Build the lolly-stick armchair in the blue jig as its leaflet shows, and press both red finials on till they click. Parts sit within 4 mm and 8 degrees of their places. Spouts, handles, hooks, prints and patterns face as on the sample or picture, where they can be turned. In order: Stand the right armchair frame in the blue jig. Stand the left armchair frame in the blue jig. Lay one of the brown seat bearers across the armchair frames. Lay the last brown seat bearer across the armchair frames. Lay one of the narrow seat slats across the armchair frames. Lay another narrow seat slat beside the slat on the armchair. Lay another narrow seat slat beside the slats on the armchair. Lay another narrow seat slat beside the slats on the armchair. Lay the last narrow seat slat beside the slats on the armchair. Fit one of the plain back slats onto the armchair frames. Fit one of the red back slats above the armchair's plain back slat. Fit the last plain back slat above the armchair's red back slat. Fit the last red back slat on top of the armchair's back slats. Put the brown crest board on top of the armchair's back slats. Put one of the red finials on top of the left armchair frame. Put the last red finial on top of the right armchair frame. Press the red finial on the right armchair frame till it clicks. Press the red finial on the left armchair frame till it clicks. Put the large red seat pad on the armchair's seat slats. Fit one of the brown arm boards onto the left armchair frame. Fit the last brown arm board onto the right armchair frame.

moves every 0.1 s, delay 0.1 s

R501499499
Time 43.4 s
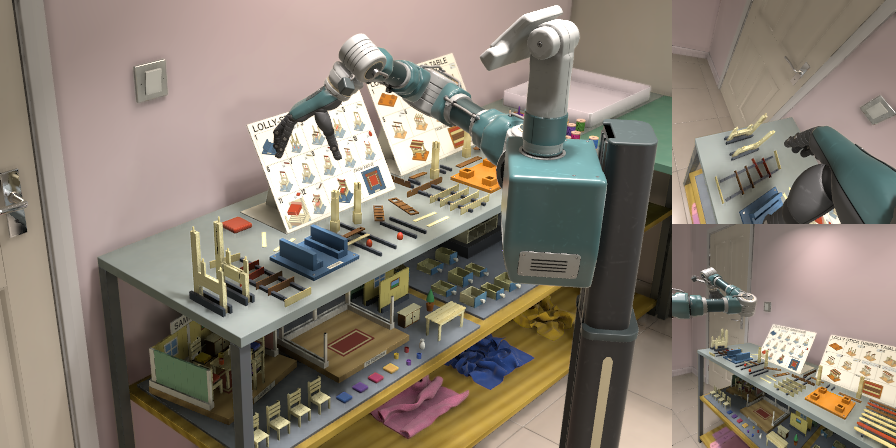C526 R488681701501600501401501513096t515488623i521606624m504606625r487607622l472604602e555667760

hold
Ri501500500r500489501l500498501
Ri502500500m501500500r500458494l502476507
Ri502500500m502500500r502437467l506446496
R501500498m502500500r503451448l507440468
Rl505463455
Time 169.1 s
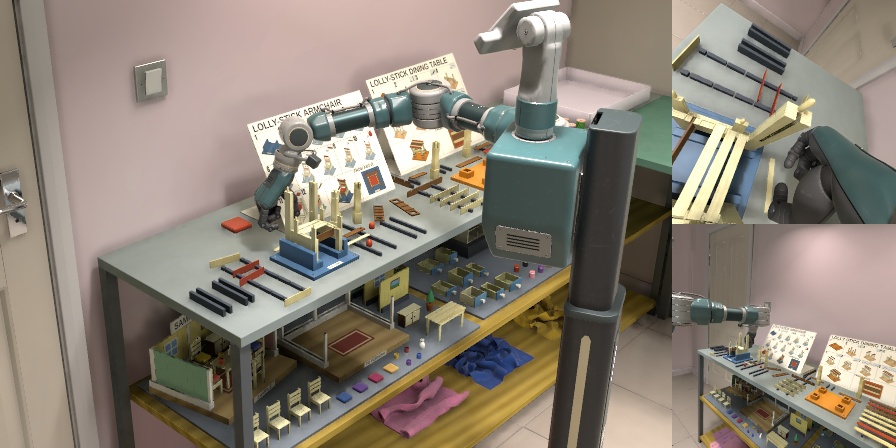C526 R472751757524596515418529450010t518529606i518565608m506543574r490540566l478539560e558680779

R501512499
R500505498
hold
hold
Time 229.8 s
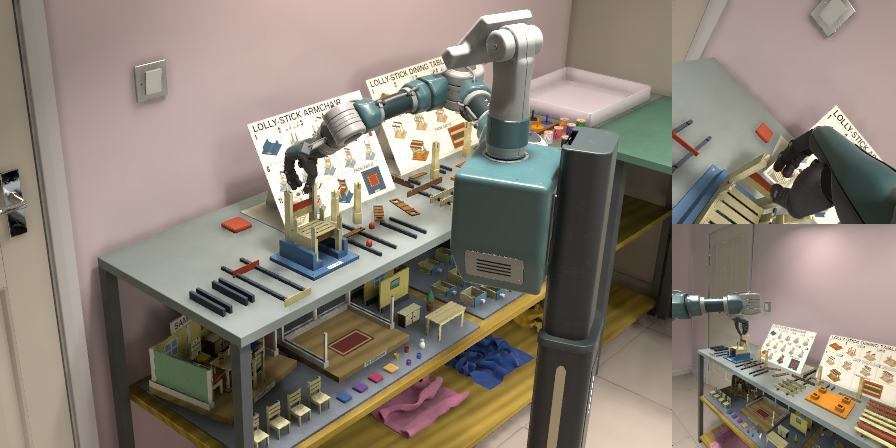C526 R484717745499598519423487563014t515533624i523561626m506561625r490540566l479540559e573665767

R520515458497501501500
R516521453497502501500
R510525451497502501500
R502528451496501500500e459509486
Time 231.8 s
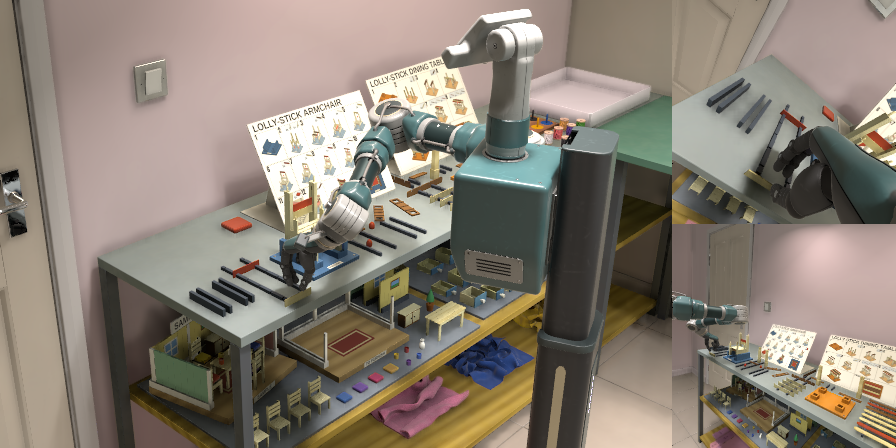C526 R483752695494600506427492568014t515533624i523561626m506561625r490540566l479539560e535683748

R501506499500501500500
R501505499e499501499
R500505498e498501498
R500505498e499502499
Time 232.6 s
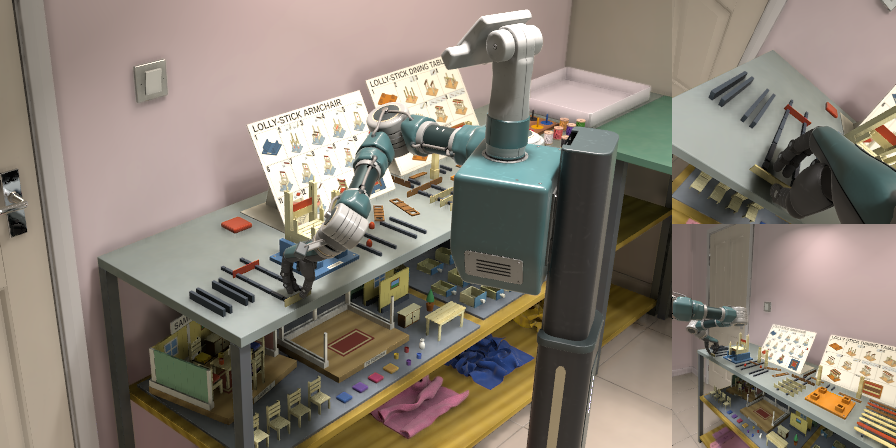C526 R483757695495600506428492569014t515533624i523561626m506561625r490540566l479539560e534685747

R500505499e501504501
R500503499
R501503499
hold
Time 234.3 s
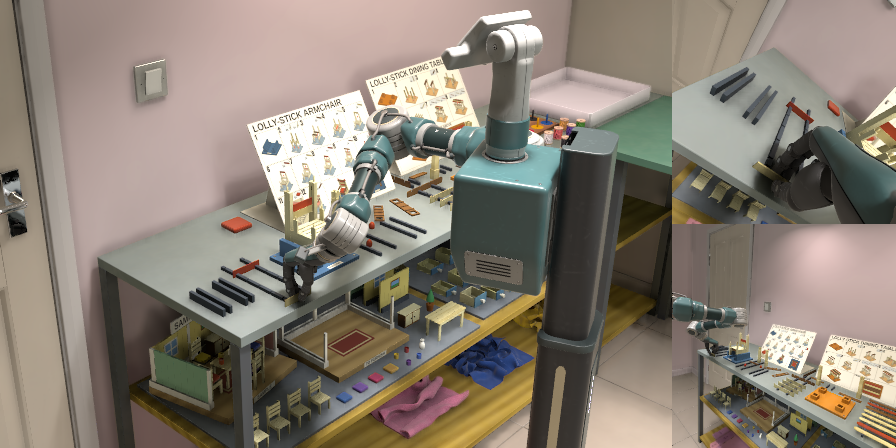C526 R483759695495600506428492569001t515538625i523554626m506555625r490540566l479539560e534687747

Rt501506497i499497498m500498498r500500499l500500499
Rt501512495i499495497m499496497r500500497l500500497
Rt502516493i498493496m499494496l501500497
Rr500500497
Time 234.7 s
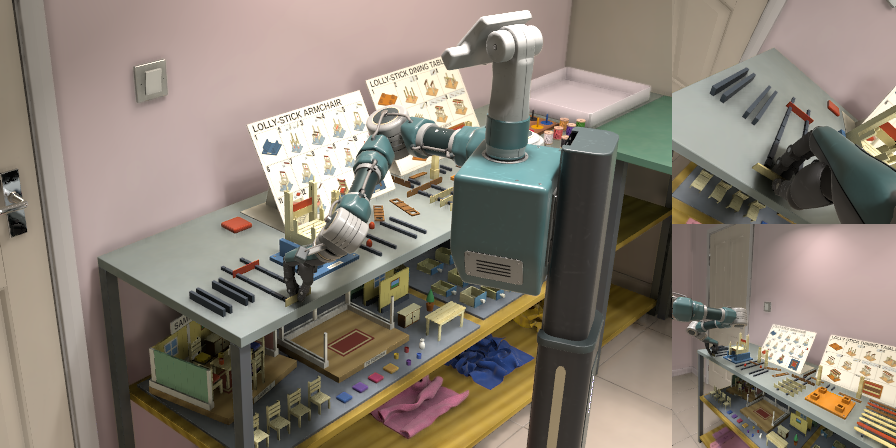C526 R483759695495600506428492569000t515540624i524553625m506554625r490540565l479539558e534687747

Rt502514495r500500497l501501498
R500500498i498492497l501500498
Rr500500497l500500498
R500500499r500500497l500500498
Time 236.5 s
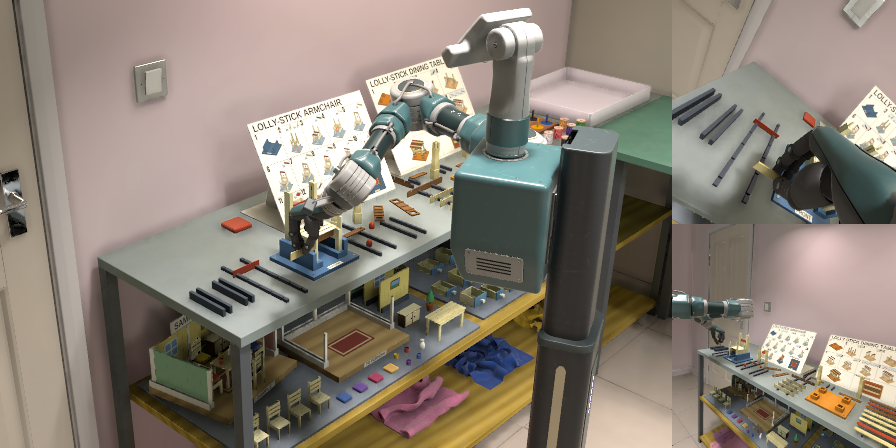C526 R486736708493599508428490568000t515541624i523553625m506554625r490543556l478541551e548672758

R509466537502500502500
R509470539
R509475538502499501500
R508479535502499502500e542496509
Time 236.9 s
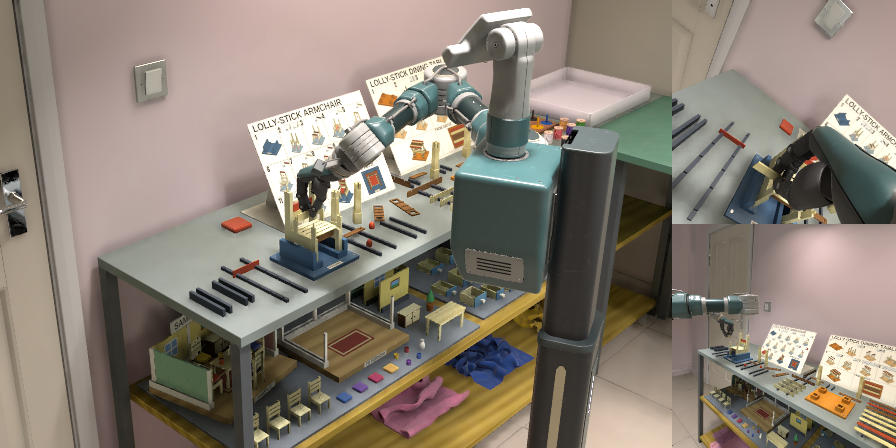C526 R490721724490599510428486568000t515541624i523553625m506554625r490543556l478541551e566667765

R507484529
R506487522501500501500
R504491515
R502495509
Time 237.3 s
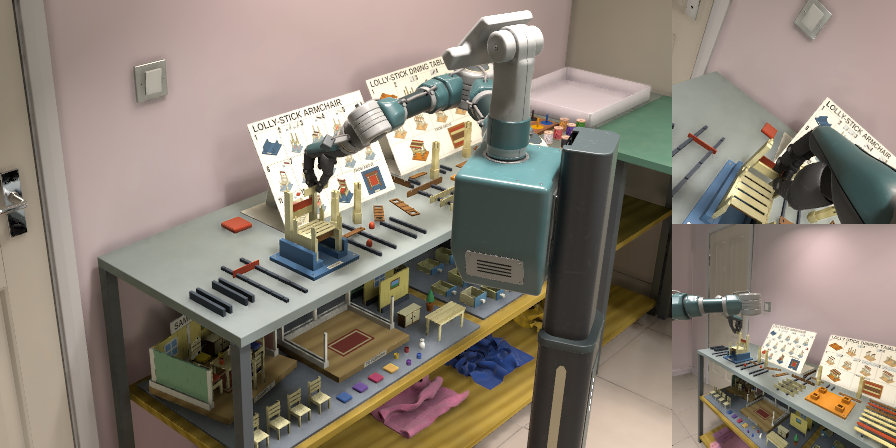C526 R493714737488599511427484567000t515541624i523553625m506554625r490543556l478541551e580666768

R501497504
hold
hold
hold
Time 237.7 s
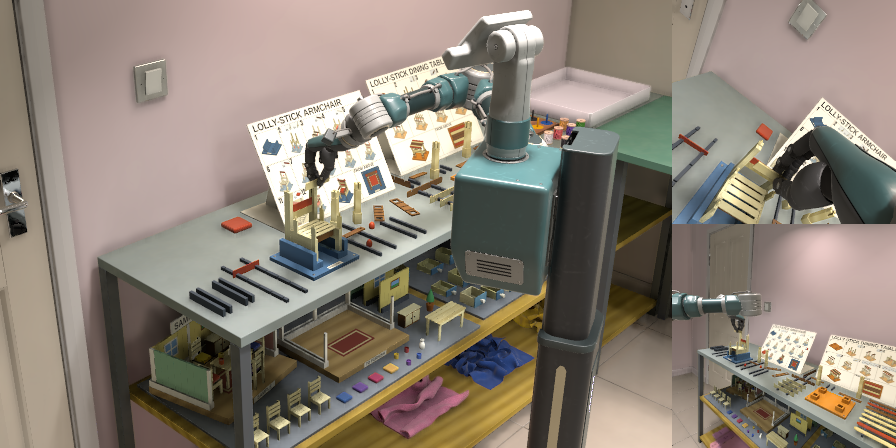C526 R493712740488599512427483567000t515541624i523553625m506554625r490543556l478541551e583666769

R489499508503502504500
R478499517506504508500
R479501517506503507500
R486502512504501505500
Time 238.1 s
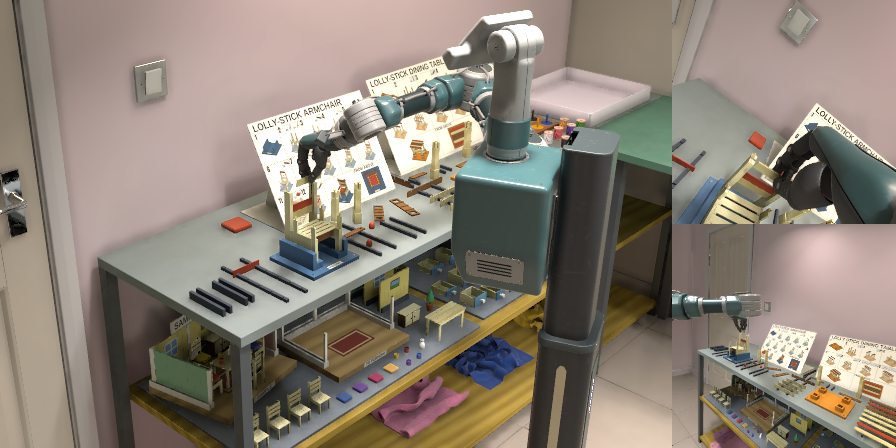C526 R487712745482597517431475568000t515541624i523553625m506554625r490543556l478541551e581667769

R493502506502500503500
R497504502
R499506500e502500501
R499507500e502500501
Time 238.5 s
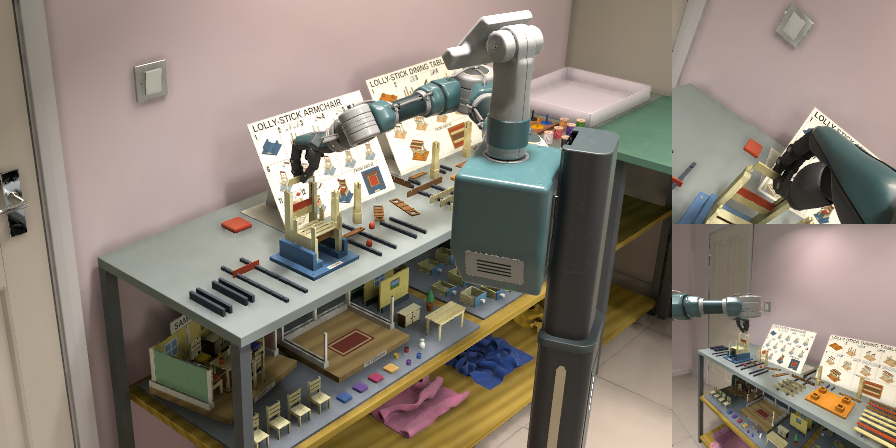C526 R484714748479596520432471567000t515541624i523553625m506554625r490543556l478541551e580669769

R499507500t501514495e500501500
R499506499
R501504498
R504502497
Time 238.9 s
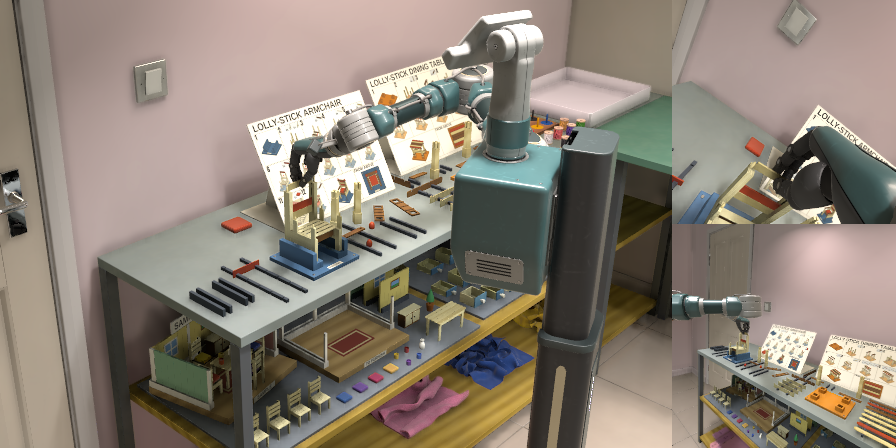C526 R483717749479596520432471567000t514541624i523553625m506554625r490543556l478541551e579669769

R506502496
R505501496
R502500496
R499500496499500499500
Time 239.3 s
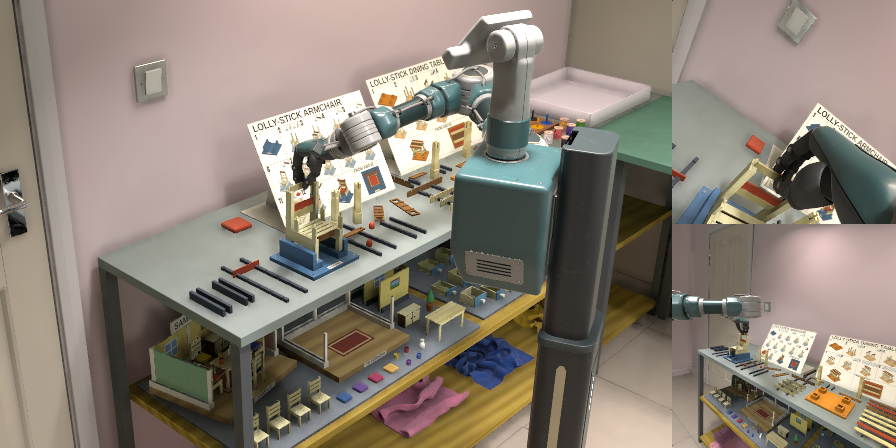C526 R485717748479596520432471567000t514541624i523553625m506554625r490543556l478541551e580669769

R498500498498500498500
R497500502497500497500
R497502504495500494500
R497503503493500492500
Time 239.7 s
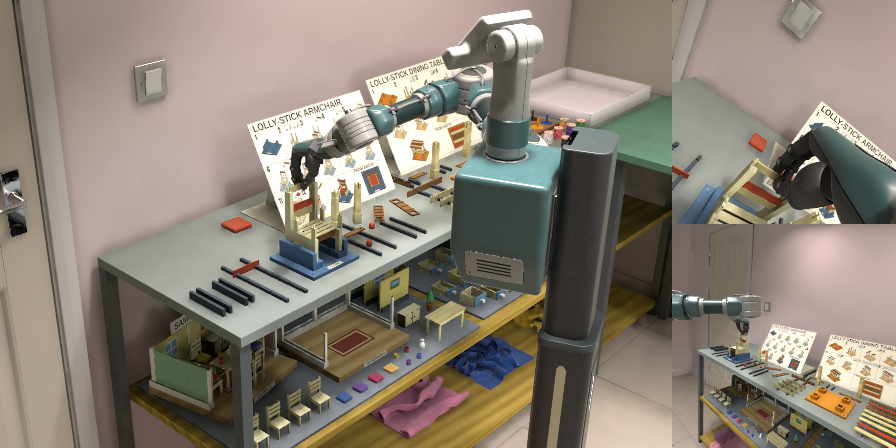C526 R484718748483597516431476568000t514541624i523553625m506554625r490543556l478541551e579669769

R498502501495500494500
hold
hold
R501499499500500500500
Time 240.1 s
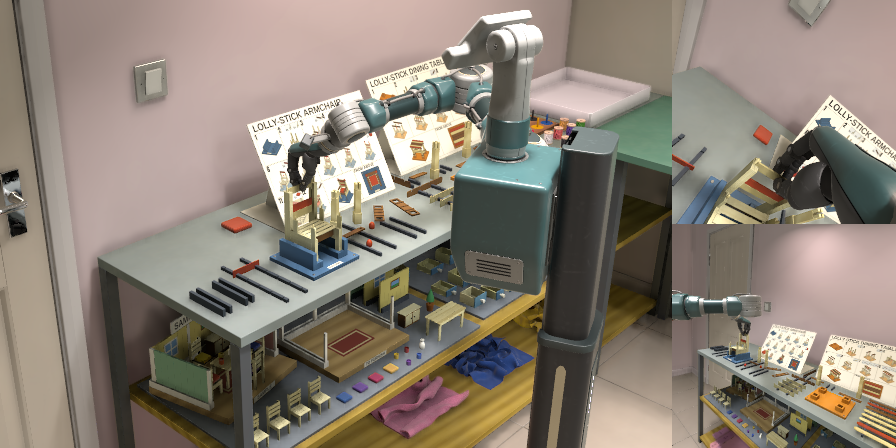C526 R483719749490599511430485570000t514541624i523553625m506554625r490543556l478541551e578668768

R501499499
hold
hold
R500502498499500499500
R499506499
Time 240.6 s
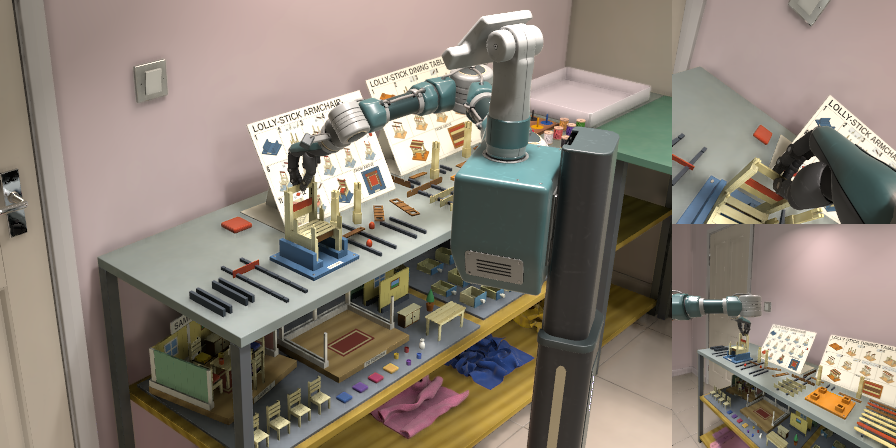C526 R483719749490599510430486570000t514541624i523553625m506554625r490543556l478541551e578668768

R499511499499500499500
R500514499499500499500
R500511499
R501507499
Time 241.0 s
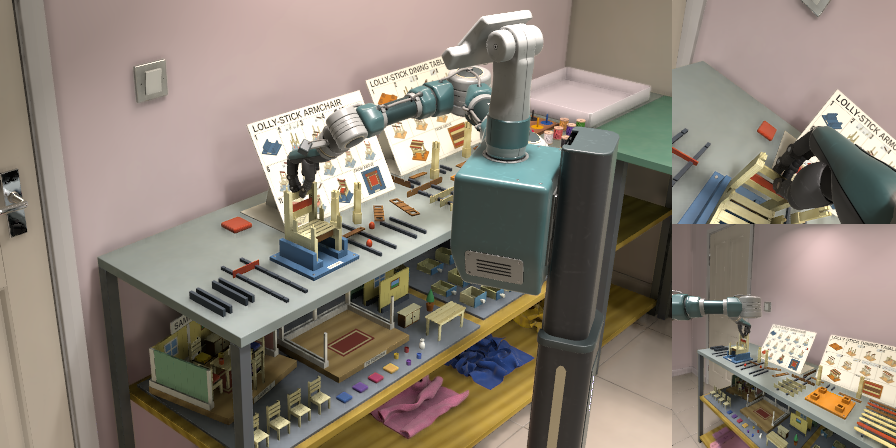C526 R483724749492599508429488570000t514541624i523553625m506554625r490543556l478541551e577670768

R501504499
hold
hold
hold
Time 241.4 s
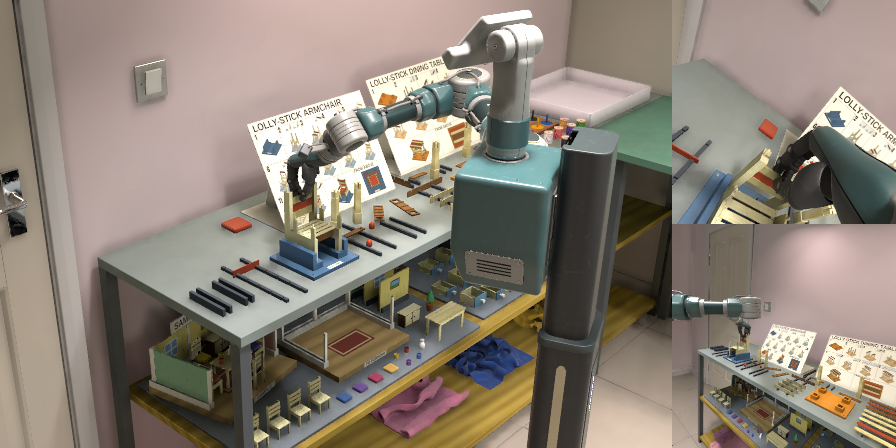C526 R483726749492599508429488570000t514541624i523553625m506554625r490543556l478541551e577670768

hold
Rt501510496i499493497m500495498
Rt500503499i500498499m500498499
R500498498t500499500i500501500m500501500
Rt500499500i500502500
Rt500499500i500502500m500502500
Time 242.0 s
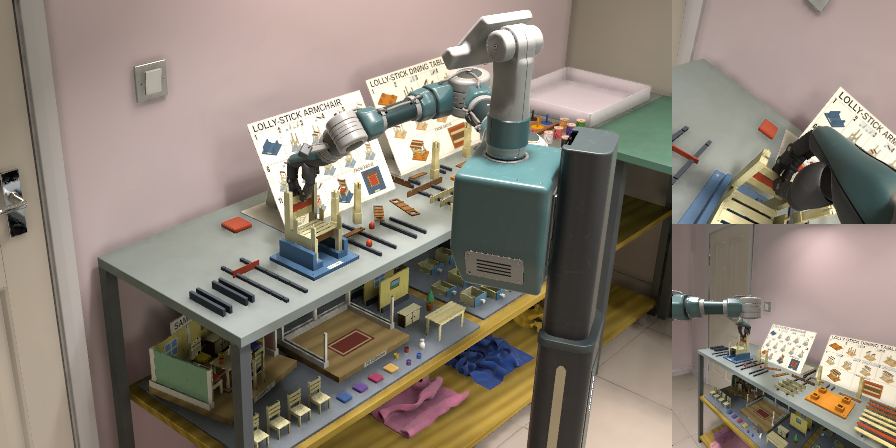C526 R483725749492599508429488570000t514540624i524553625m506554625r490543556l478541551e577670768

R501500499t500498500i500503500m500503500
Rt500495500i500506500m500506500r500499501l500499501
Rt501495500r500497503l500499504
Rt501496500i500504500r500498506l500499503
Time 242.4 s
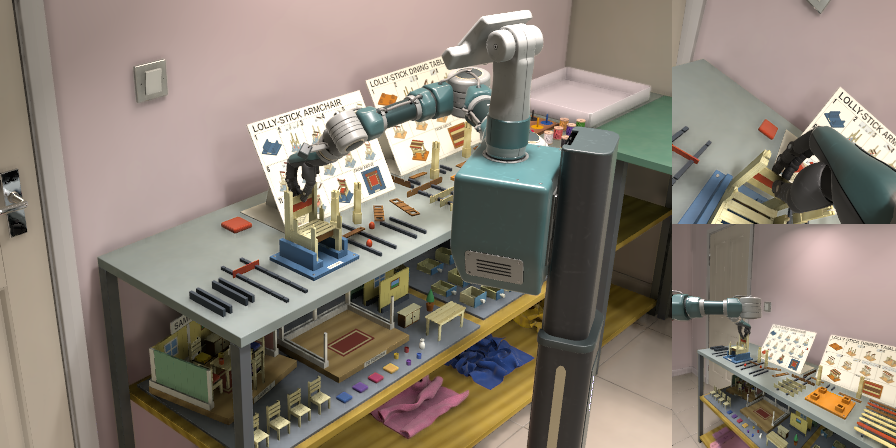C526 R483725749492599508429488570006t514537624i524557625m506558625r490542556l478541551e577670768

Rr500499504l501499506
Rr500500503l501499504
Rt500499500r500500502l501499504
R500498498r500500502
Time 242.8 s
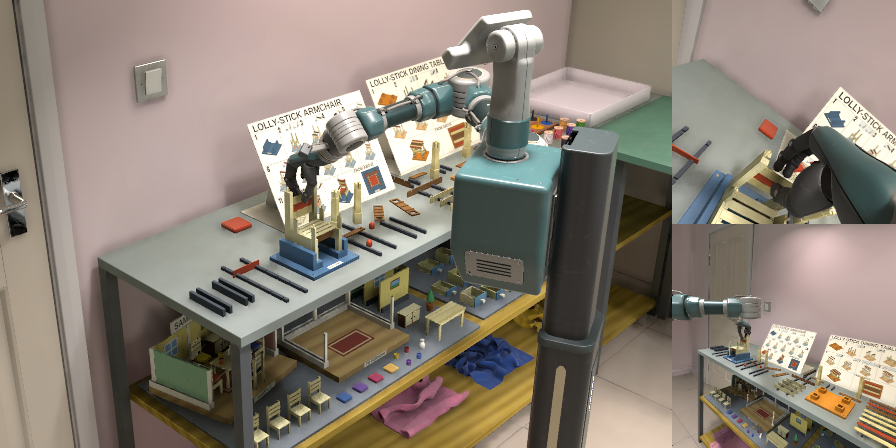C526 R483725749492599508429488570013t515533624i524561625m506561625r490540562l478539557e577670768

R500494498r500500502
R500488498r500500502
R499479497r500500502e500491499
R497471496e498486498
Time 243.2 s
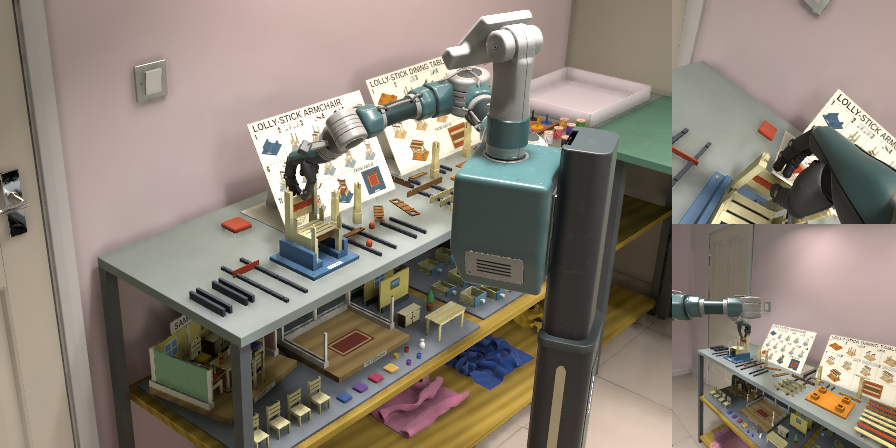C526 R483723749492599508429488570014t515532624i524561625m506561625r490540564l479539559e577670768

R492465491
R486466487
R480477483500499499500
R477492480
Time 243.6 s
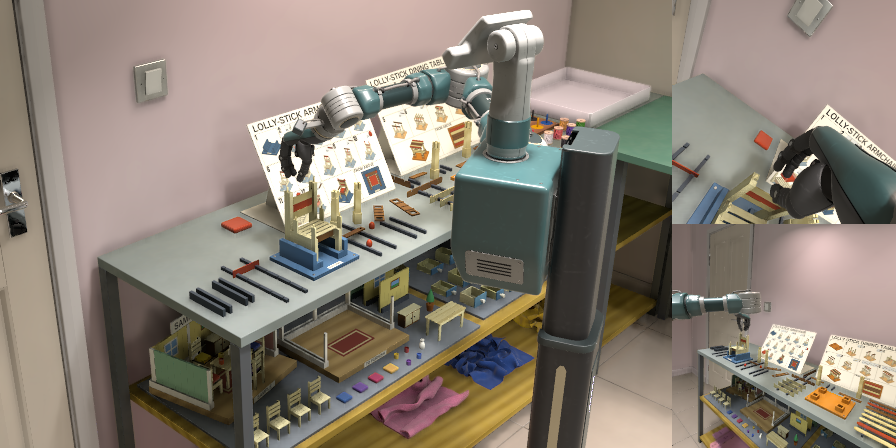C526 R479710746491599508429488570014t515532624i524561625m506561625r490540566l479539560e573664767

R474509478500499499500
R472524476e465504488
R473536477499499500500e467510488
R475542478e469515488
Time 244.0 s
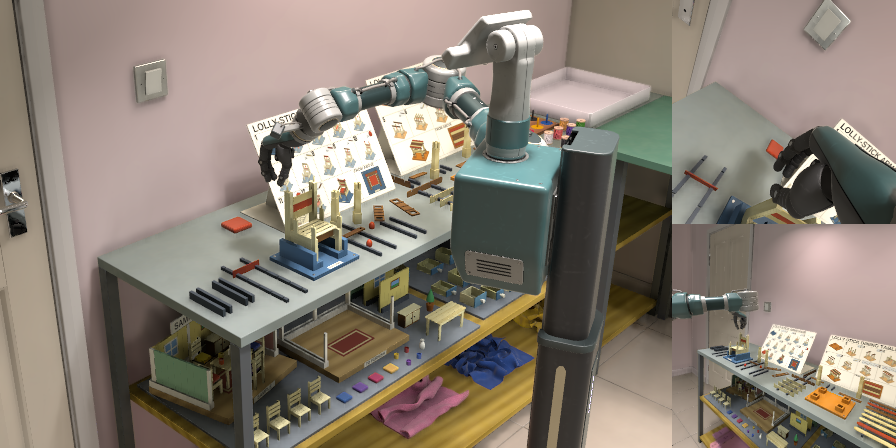C526 R468713738493599508428490569014t515532624i524561625m506561625r490540566l479539560e559663762

R478546481500499500500
R481547483
R484546486
R487542488500500500500e480520488
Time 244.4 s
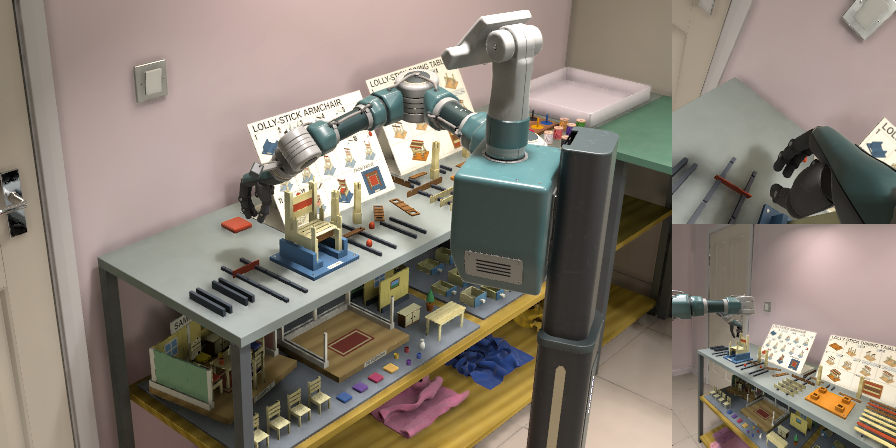C526 R458732730494600507427491568014t515532624i524561625m506561625r490540566l479539560e547670757

R490535490
R493527493
R497519496
R499512498
